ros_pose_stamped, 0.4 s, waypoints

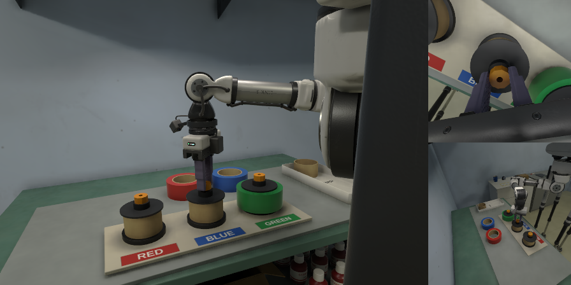R 648 13 915, 0 0 -100, 65 -76 0, 27. Base. Camera 87 255 1140, 88 -42 -21, -44 -90 -4
pose: {position: {x: 0.6479, y: 0.0132, z: 0.9146}, orientation: {x: -0.938, y: -0.347, z: -0.002, w: 0.001}}
gripper: {position: 0.0268}
base: {forward: 0.0000, left: 0.0000, turn_left: 0.000}

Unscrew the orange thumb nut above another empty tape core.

pose: {position: {x: 0.6466, y: 0.0135, z: 0.9152}, orientation: {x: -0.950, y: -0.312, z: -0.002, w: 0.001}}
gripper: {position: 0.0418}
base: {forward: 0.0000, left: 0.0002, turn_left: 0.000}
